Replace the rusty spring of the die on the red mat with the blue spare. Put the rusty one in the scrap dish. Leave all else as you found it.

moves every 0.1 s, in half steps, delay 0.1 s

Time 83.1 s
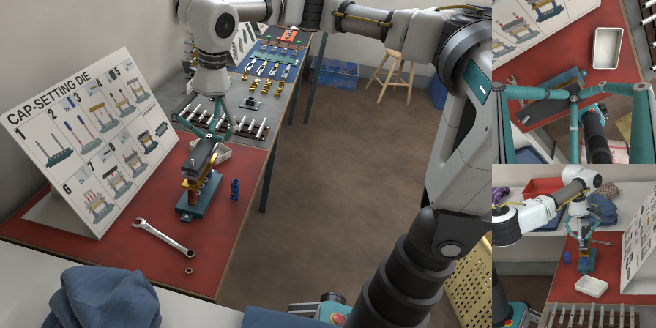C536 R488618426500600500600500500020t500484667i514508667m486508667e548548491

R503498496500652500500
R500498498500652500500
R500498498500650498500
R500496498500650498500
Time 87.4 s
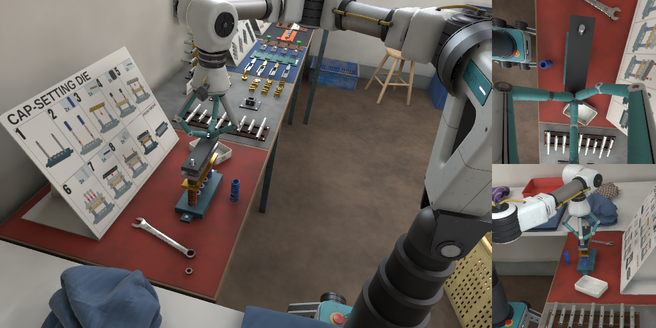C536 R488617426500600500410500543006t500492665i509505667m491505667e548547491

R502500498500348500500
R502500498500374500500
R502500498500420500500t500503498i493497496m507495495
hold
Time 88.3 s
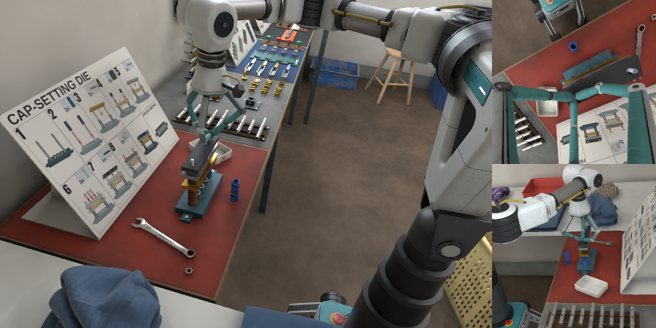C536 R488617426500600500406500467007t500492665i509505667m491505667e548547491

R502500500500556500500t500499500i501500500m499500500
R502500498500600500500t500498500i501501500m499501500e500498500
R502500498500634500500t500497500i502501500m498501500
R500498498500646500500t500497500i501502500m497501500
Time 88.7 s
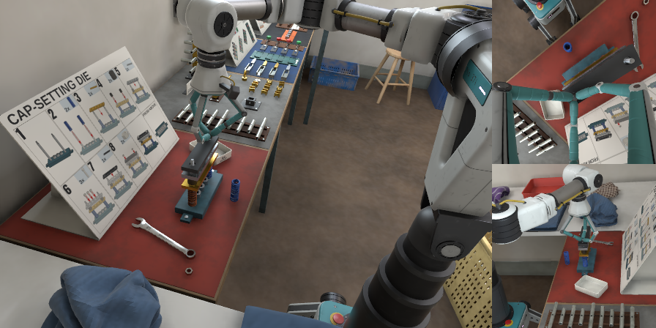C536 R488618426501600500400501501009t500490665i511505667m490506667e548547491

R500498498500650500500t500496500i502502500m496502500
R500498498500650500500i502502500m497501500
R503498496500650500500t500498501
R503498496500650500500t500499501
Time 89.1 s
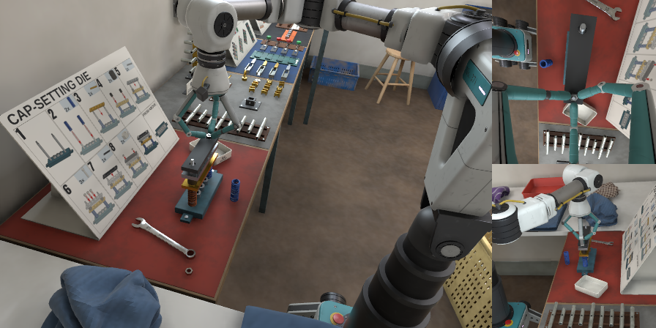C536 R488618426500600499435501576017t500486665i513507667m486508667e548547491

R503496496500650500500t500498502m500501501
R500496498500652500500e504498503
R500498498502652500500
R500498498502650500500i500500501
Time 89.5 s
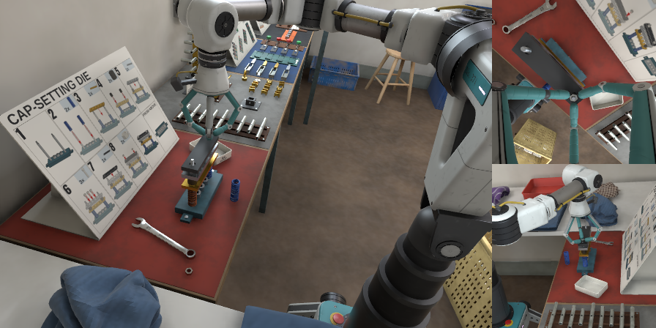C536 R488618426500600499516501599019t500484667i514508667m486508668e548547491

R503498496500650500500
R503498496500650500500
R503498496500652500500
R501498496500650500500
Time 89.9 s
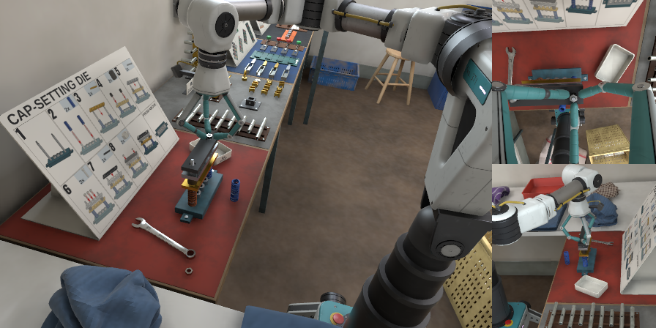C536 R488618426500600500586501552019t500484667i514508668m486508668e548548491

R501498496500650500500e500500500
R500498498500650500500
R502496498500652500500
R502498498500652500500
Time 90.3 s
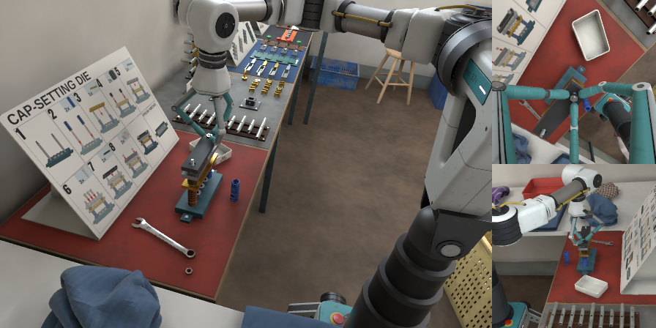C536 R488618426499600500595501468019t500484667i514508668m486508668e548548491

R502498498500650498500
R500498498500650498500
R501498496500650498500
R501498496500644500500
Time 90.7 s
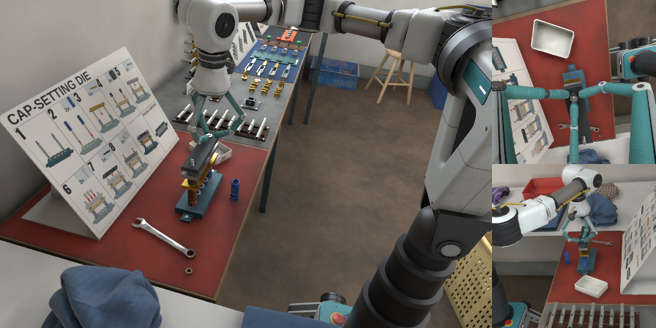C536 R488618426500600500527500404019t500484667i514508668m486508668e548550491

R503498496500602500500
R502498498500556500500
Re502494502
hold
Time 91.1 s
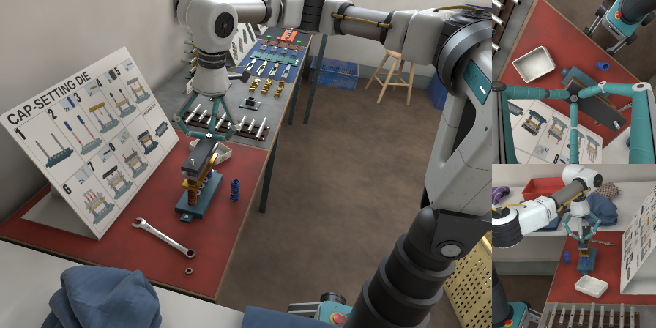C536 R488618426500600500483500402019t500484667i514508668m486508668e548550491

hold
hold
hold
Rt500504501i495497500m505497500
hold
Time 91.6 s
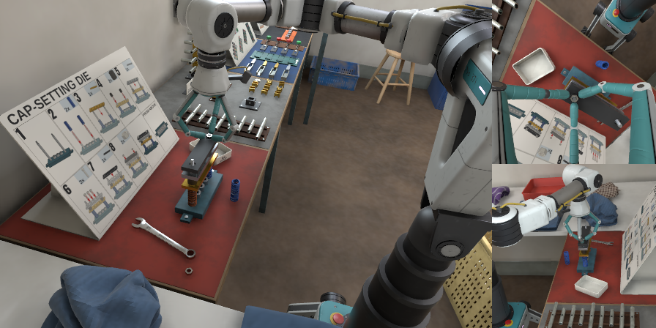C536 R488618426500600500482500402019t500484667i514508668m486508668e548549491

Rt500505500i495497500m505497500
Rt500506500i500500499m500499500
Ri500500499m500500499
Rt500501499i496498498m504498498
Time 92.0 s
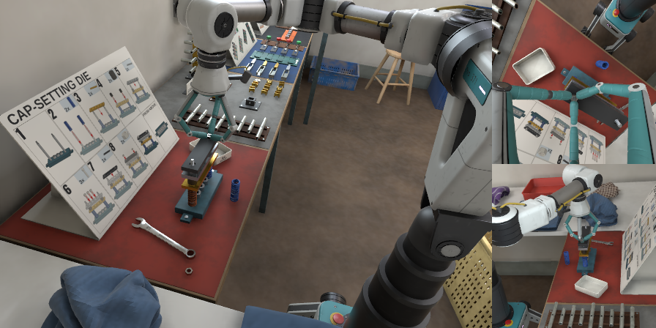C536 R488618426500600500482500402010t500490668i511506668m490506668e548549491

R501498496t500503497i493496497m507496496
Rt500505495i490494495m510494495
R500498498502474500500i491495496m509495495
R500498498502428500500m509496495
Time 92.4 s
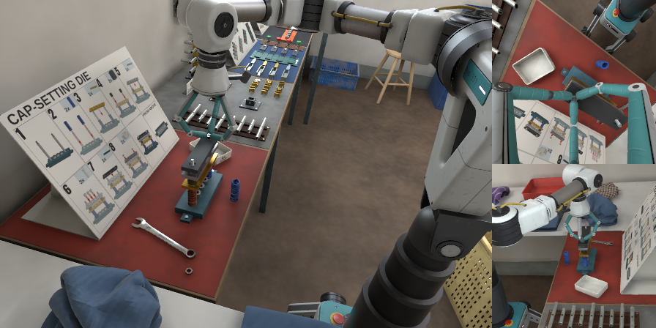C536 R488617426500600500482500402007t500492665i510505667m491505668e548549491

R502498498502384500500i491496495m508496495
R502498498500360500500
R502498498500352500500
R502498498500350500500
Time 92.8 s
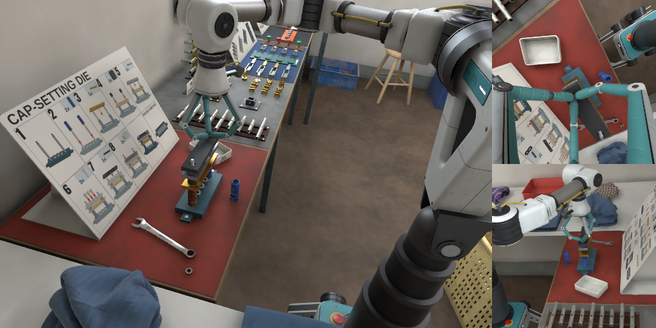C536 R488617426500600501543501410007t500492665i510505668m491505668e548549491

R502498498500348500500
R502498498500348500500
R502498498500348500500
R502498498500348500500e505494505
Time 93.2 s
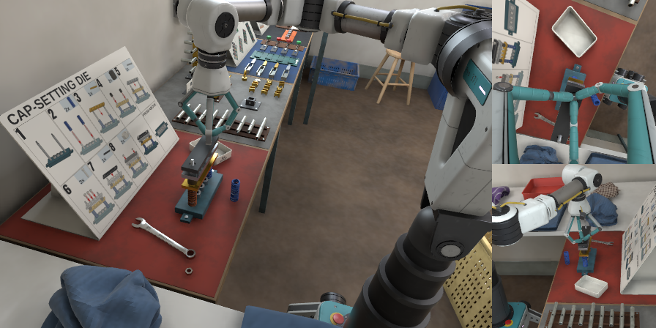C536 R488617426500600500599500486007t500492665i510504668m491505668e548549491

R502498498500348500500
R502498498500348500500
R500498498500348500500
R500498498500348500500
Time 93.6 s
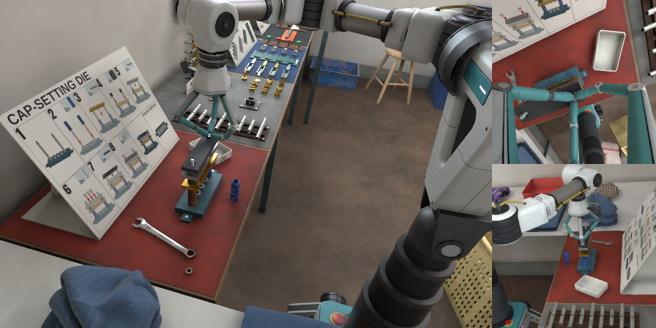C536 R488617426500600500581500558007t500492665i510504667m491505667e548548491

R500498498500348500500
R500498498500348500500
R500498498500348500500
R500498498498348500500e502494502
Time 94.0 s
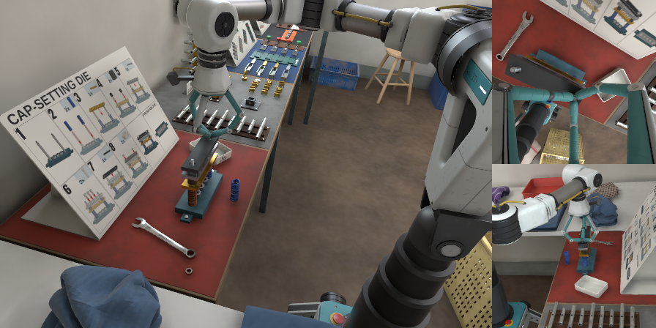C536 R488617426500600500508500600007t500492665i510504667m491505667e548548491

R500498498498348500500
R500498498500348500500
R502498498500348500500
R502498498500348500500
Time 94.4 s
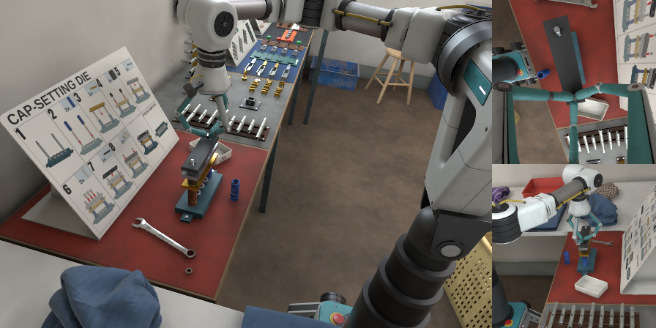C536 R488617426500600500421500562007t500492665i510504667m491505667e548547491

R502498498500348500500
R502498498500348500500
R502498498500374500500
R502498498500422500500
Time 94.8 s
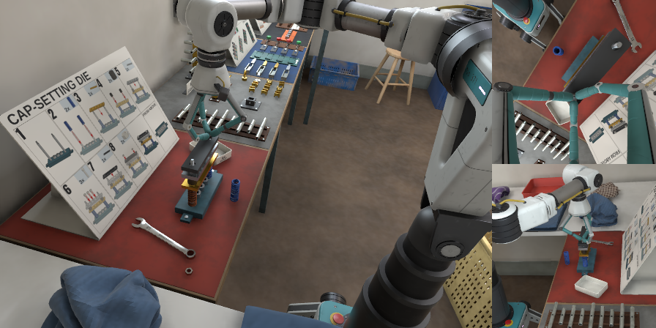C536 R488617426500600500400500490006t500492665i510504667m491505667e548547491

hold
R502498498500490500500
hold
hold
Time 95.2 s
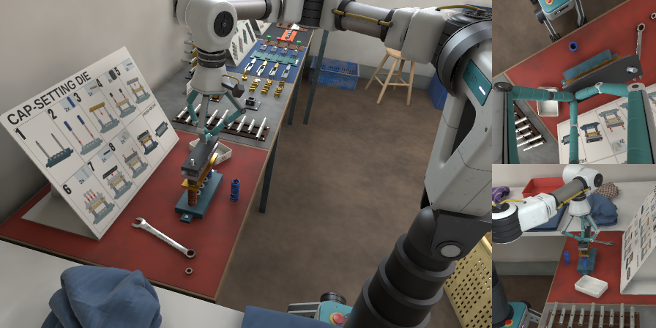C536 R488617426501600500406501467006t500492665i510504667m491505667e548547491

R502498498500504500500t500503499i493497497m505496497
R502498498500516500500t500501500i498499499m502499499
R502498498500556500500t500499500i501500500m499500500e505496505
R502500498500600500500t500498500i501501500m499501500
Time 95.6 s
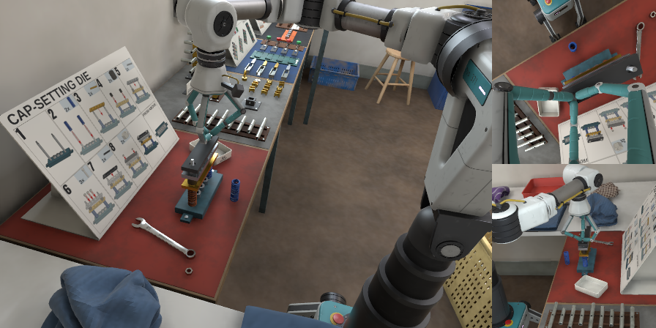C536 R488617426501600500403501476007t500492666i510504668m491505667e548547491

R500500498500632500500t500497500i502501500m498501500
R500500498500646500500t500497500i502502500m497501500
R500498498500648500500t500495500i503503500m496502500
R500498498502650500500i503502500
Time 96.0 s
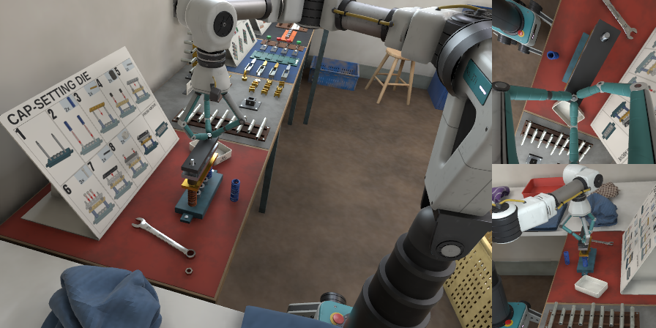C536 R488617426501600499414501552015t500488665i513506668m487507667e548547491

R502496498502650500500i502501500
R503498496502650500500t500499501
R503498496500650502500i500501500e505500505
R501498496500652502500i499501500
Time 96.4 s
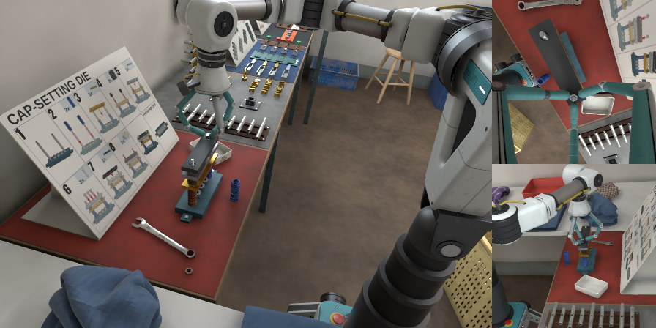C536 R488617426500600500494500600019t500485666i515508668m486508668e548548491

R500496498500652500500t500499501
R500496498500652500500
R502498498500650500500
R503498496500650500500
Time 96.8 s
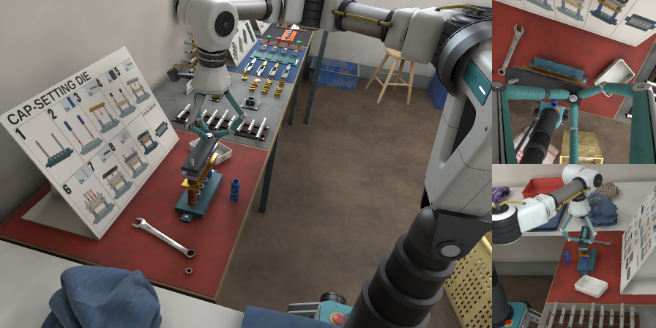C536 R488617426500600499565501576020t500484667i514508668m486508668e548548491

R503498496500650500500
R501498496500650500500e500500500
R500498498500650500500
R500498498500650500500
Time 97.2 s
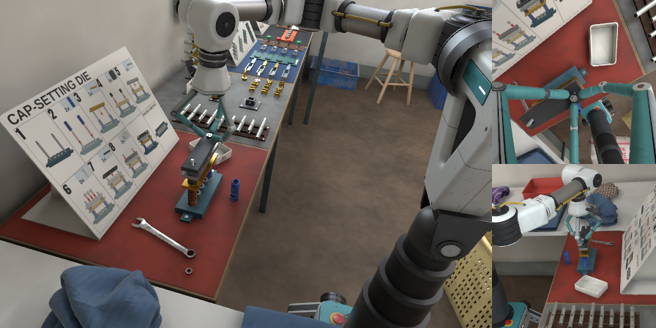C536 R488617426499600500600501500020t500484667i514508668m486508668e548548491

R502498498500652498500
R502498498500652498500
R503498496500652498500
R501498496502650500500
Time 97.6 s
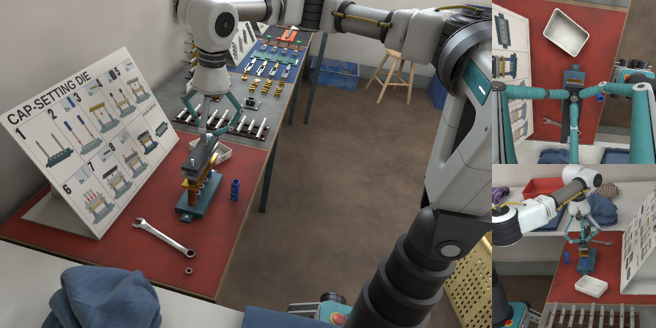C536 R488617426500600500564500424020t500484667i514508668m486508668e548549491

R501498496502650500500e500500500
R500498498500642500500
R500496498500602500500
R502496498500556500500
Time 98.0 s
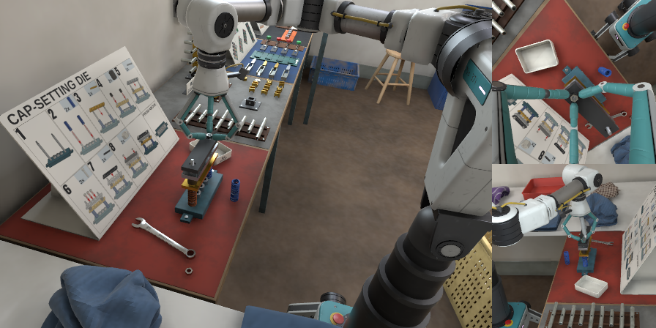C536 R488617426500600500490500400020t500484667i514508668m486508668e548549491

hold
hold
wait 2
Rt500505500i495497500m504497500
hold
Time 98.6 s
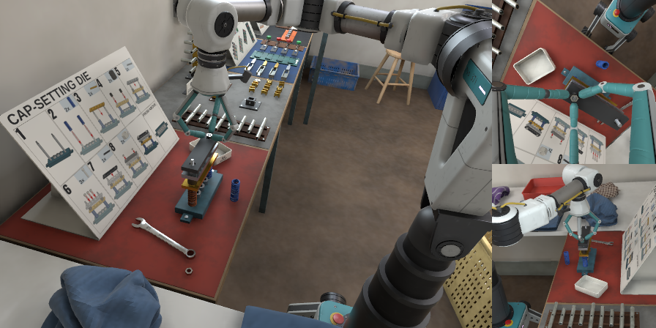C536 R488617426500600500482501402019t500484667i514508668m486508668e548549491

Rt500505500m504498500
Rt500505500i499499500m505498500
Rt500505500m501500500
Rt500501499i497498498m502499498
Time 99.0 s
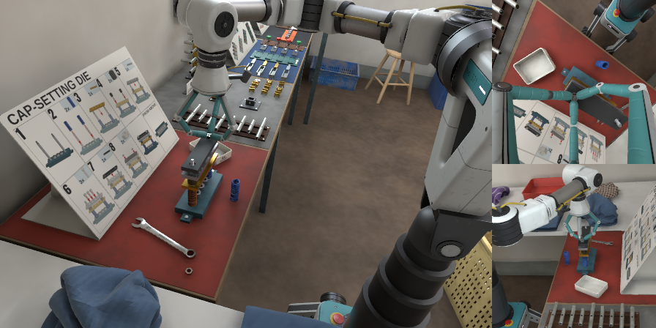C536 R488617426500600500482500402009t500491668i510506668m490506668e548549491

Rt500502497i494496496m505497496
hold
R500500498500474500500
R500500498500428500500
R502500498500384500500t500502499
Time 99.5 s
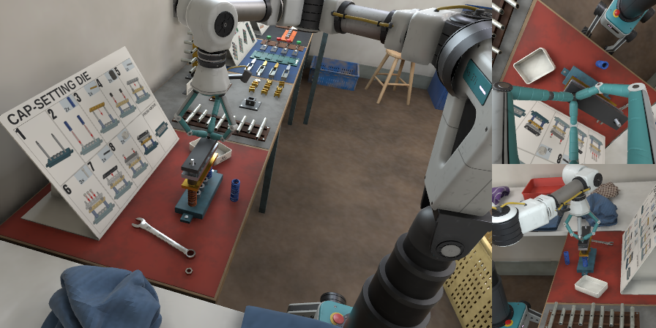C536 R488617426500600500489500401007t500492665i510505667m491505667e548549491

R502500498500360500500
R502500498500350500500
R502500498500348500500
R502500498500348500500t500503499i493497496m506497497
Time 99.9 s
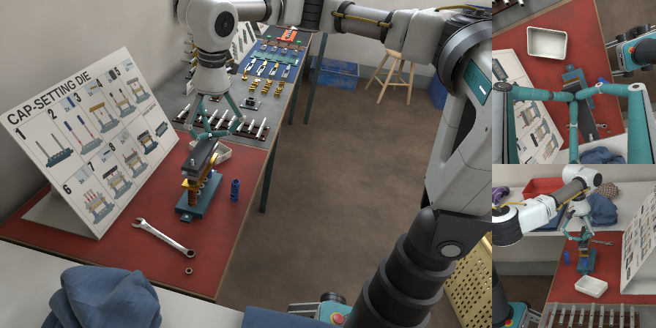C536 R488617426500600500562500421007t500492665i510505667m490505667e548549491

R502500498500348500500i492496496m507496497e502492502
R502500498500348500500
R502500500500348500500
R500500500500348500500
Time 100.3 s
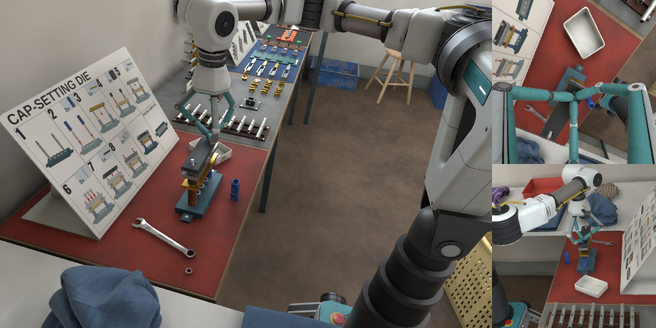C536 R488617426500600500600500497007t500492665i510504667m491505667e548548491

R500500500500348502500
R500500498500348502500
R500500498500348502500
R500500498500348500500
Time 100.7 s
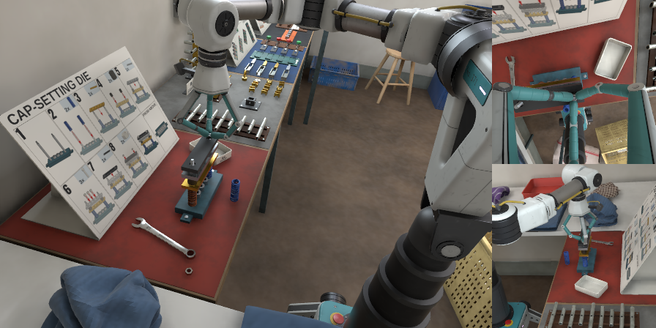C536 R488617426500600500567501574007t500492665i510504667m491505667e548548491

R500500498500348500500e500494500
R500500498500348500500
R500500498500348500500
R500500498500348500500
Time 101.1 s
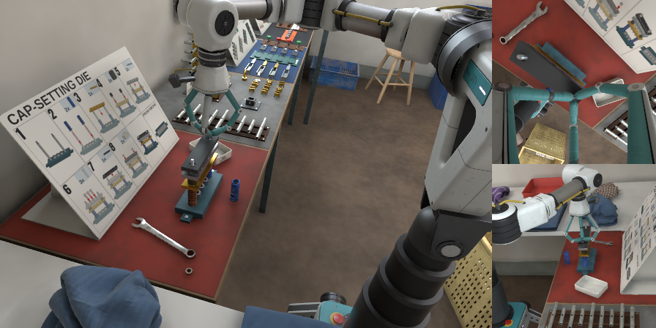C536 R488617426500600499486501599007t500492665i510504667m491505667e548547491

R502500498500348500500
R502500498500348500500
R502500498500348500500
R502500498500348500500
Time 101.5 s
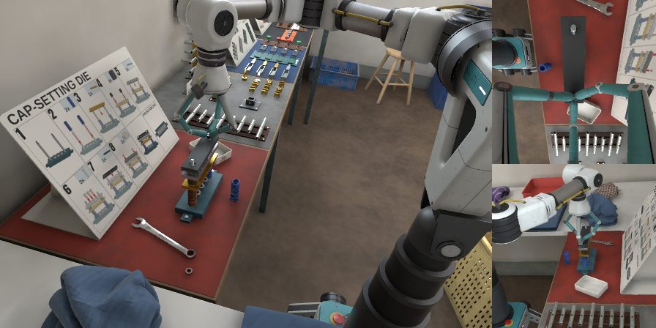C536 R488617426500600499415501553007t500492665i510504667m491505667e548547491

R502500498500348500500
R502500498500374500500e500496500
R502500498500420500500
hold
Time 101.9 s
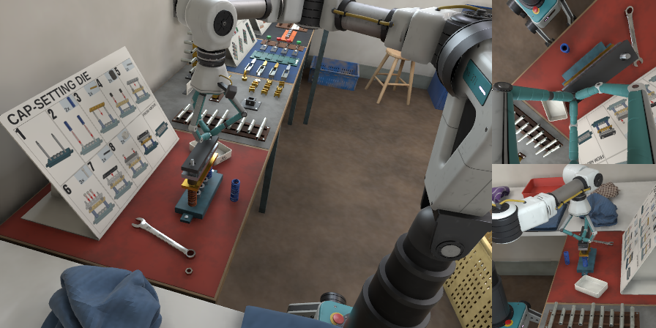C536 R488617426501600500403501475007t500492665i510504667m491505667e548546491

hold
hold
hold
R502500498500506500500i494498497m505497497
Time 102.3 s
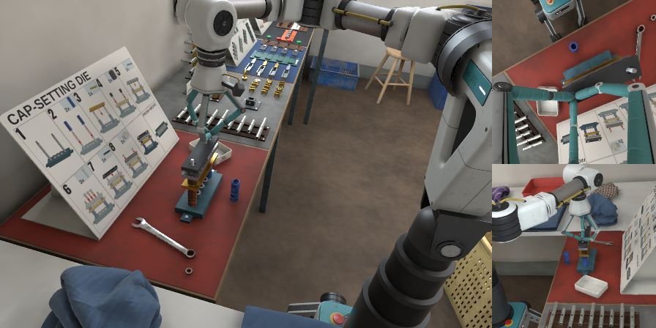C536 R488617426501600500406501466007t500492665i510504667m491505667e548546491

R502500498500516500500t500501499i498499499m502499499
R502500498500556500500t500499500i501500500m499500500
R502500498500600500500t500498500i501501500m499501500
R502500498502634500500t500497500i502501500m498501500
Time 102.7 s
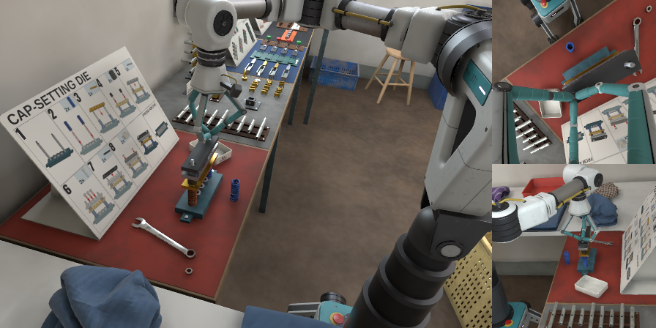C536 R488617426501600500400501491008t500491665i511504667m490505667e548546491

R502500498502646500500t500497500i502502500m497501500
R500498498500650500500t500496500i503502500m496502500
R500498498500650502500i503502500e505500505
R500496498500650502500t500498501
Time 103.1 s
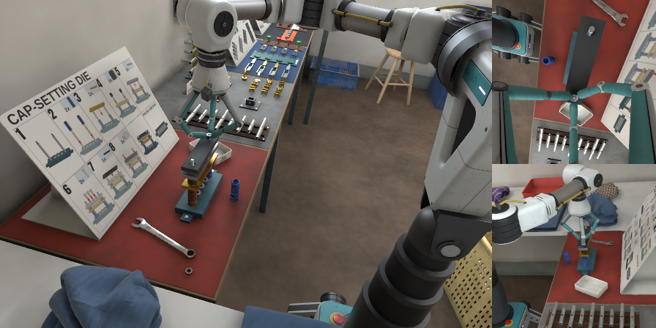C536 R488617426501600499427501569017t500486665i514507667m486507667e548547491

R502496498500650500500t500498501i500501500
R503496496500650500500t500498501
R502498498500652500500t500498501
R501498496500652500500t500499501
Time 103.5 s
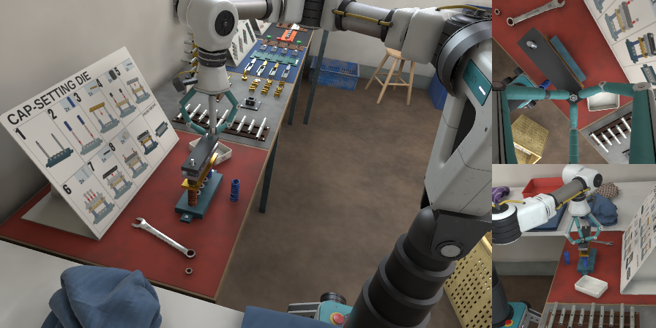C536 R488617426500600499505501600019t500484666i514508667m486508667e548547491

R501498496500652500500
R501498496500650500500e500500500
R502498498500650500500
R502498498500650500500
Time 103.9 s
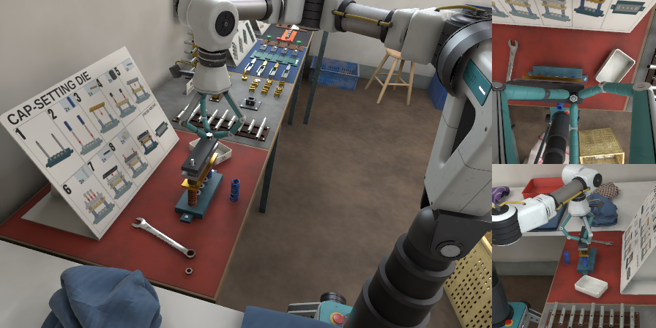C536 R488617426499600500586501552020t500484667i514508667m486508667e548548491

R502498498500650500500
R500498498500650500500
R501498496500650498500
R501498496500652498500e498500498
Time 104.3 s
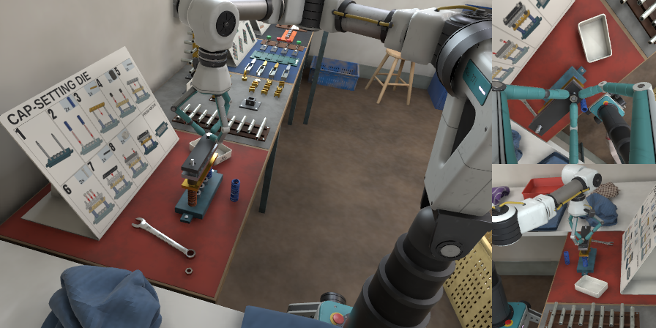C536 R488617426499600500598501479020t500484667i514508667m486508667e548548491

R503498496500652498500
R502496498502650500500
R502498498502650500500
R500498498500650500500
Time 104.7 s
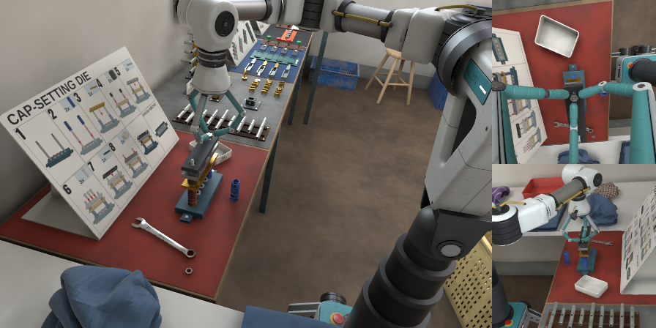C536 R488617426500600501537501407020t500484667i514508667m486508667e548548491

R500498498500644500500
R500496498500604500500
hold
hold
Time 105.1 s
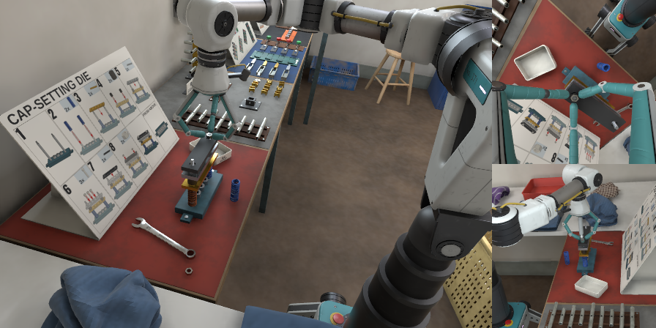C536 R488617426500600500482500402020t500484667i514508667m486508667e548549491

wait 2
R503498496
Rt500504500i496498500m504498500
hold
Rt500504500i496498500m504498500
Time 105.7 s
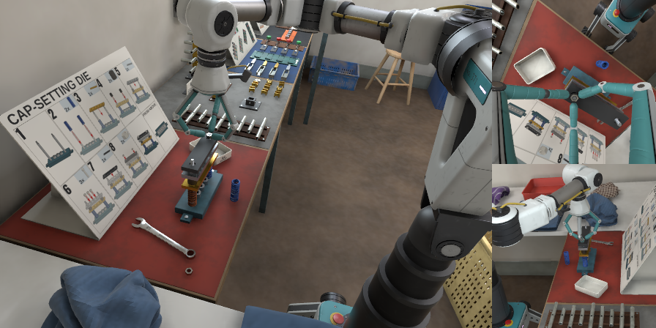C536 R488617426500600500482500402015t500486667i512507667m488507667e548549491

Rt500504500i496498500m504498500
Rt500504500i496498500m504498500
Rt500504500i501500500m500501500
Rt500501499i497499498m502499498
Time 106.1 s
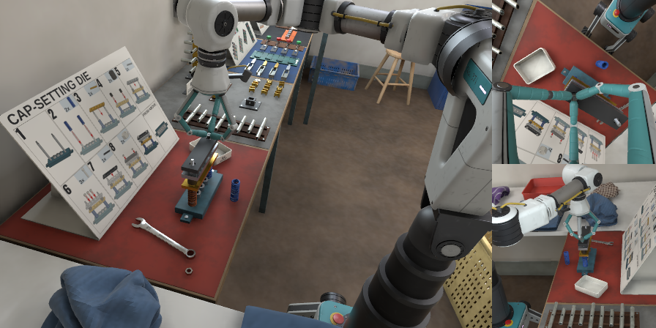C536 R488617426500600500482500402008t500491667i510506668m490506668e548549491

Rt500502498i494497497m505497497
R500500498500476500500i494497497
R500500498500430500500
R500500498500386500500t500502499
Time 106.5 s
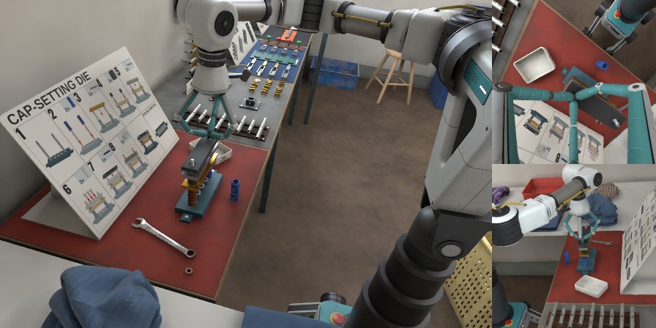C536 R488617426500600500495500400007t500492666i510505667m490505667e548549491

R500500498500360500500i494497497m506497497e503492505
R500500498500352500500t500503498i493497496m507497496
R502500498500350500500
R502500500500350500500
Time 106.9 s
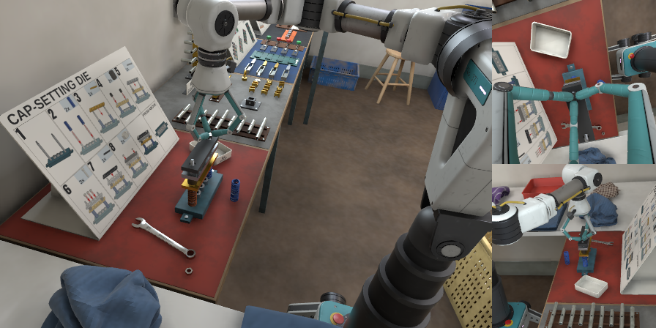C536 R488617426500600500569500427007t500492665i510505667m491505667e548548491

R502500500500350500500
R502500500500350500500
R502500498500350500500
R502500498500350500500
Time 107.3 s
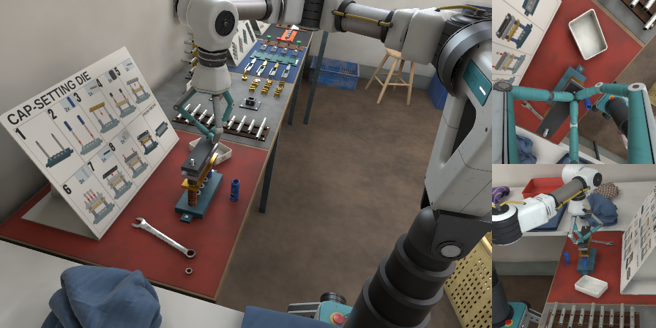C536 R488617426500600500600500505007t500492665i510505667m491505667e548548491

R500500498500350500500e505494505
R500498498500350502500
R500498498500350502500
R500498498500352500500
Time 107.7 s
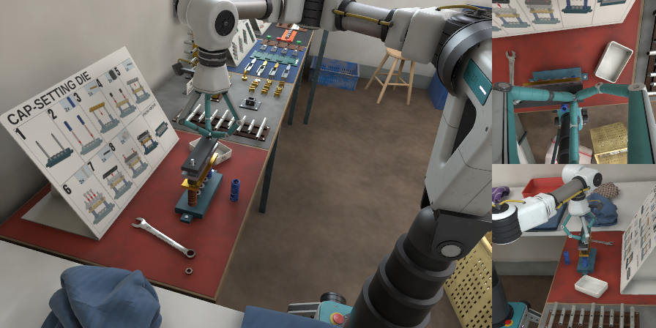C536 R488617426500600500561500579007t500492665i510505667m491505667e548547491

R500498498500352500500
R500498498500350500500
R500498498500350500500
R500498498500350500500i492497496m507496496
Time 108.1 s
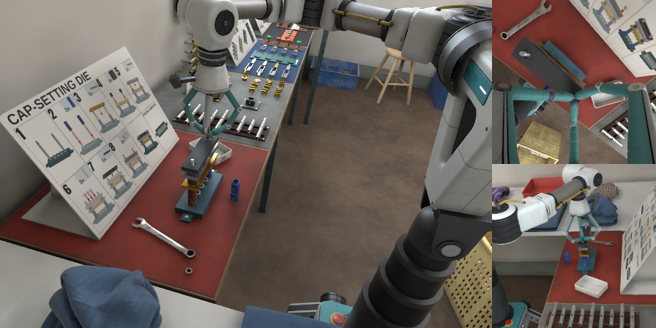C536 R488617426500600500480500598007t500492665i510504667m491505667e548547491

R500500498500350500500
R502500498500350500500e502496502
R502500498500350500500
R502496498500376500500
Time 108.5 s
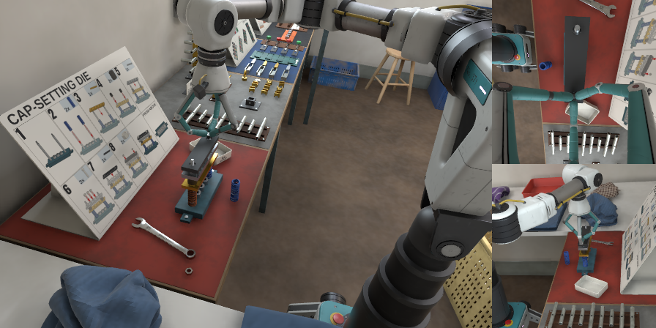C536 R488617426500600500408500539007t500492665i510504667m491505667e548546491

R502492498500422500500
R502484498
R502474498
R502474498
